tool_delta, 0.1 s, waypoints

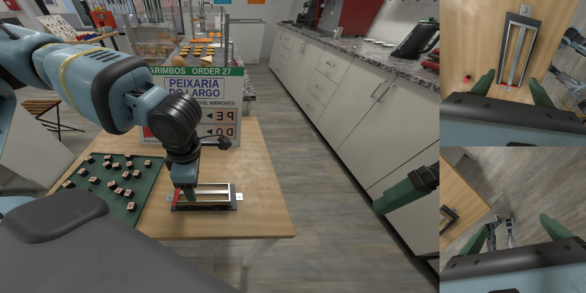R 308 226 70, 0 100 0, 91 0 -41, 110. L -71 352 210, 1 100 1, 1 1 -100, 73. Base. Camera 440, 0 71 70, 100 0 0

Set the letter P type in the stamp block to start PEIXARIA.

R501500500 L500500495500500500500 B500500500
